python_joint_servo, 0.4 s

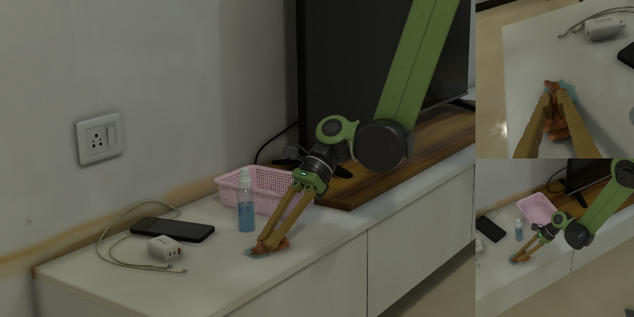R joints -58 79 162 47 72 105, 320 782 21, -44 63 -64, 82 57 0, 3. Torso joints 68. Camera -997 946 563, 96 -8 -27, -10 -99 -4
arm.servo_j([-1.006, 1.380, 2.821, 0.825, 1.262, 1.826])
arm.gripper.move(0.003)
torso.move(0.068)

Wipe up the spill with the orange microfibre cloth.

arm.servo_j([-1.030, 1.382, 2.817, 0.819, 1.251, 1.843])
arm.gripper.move(0.000)
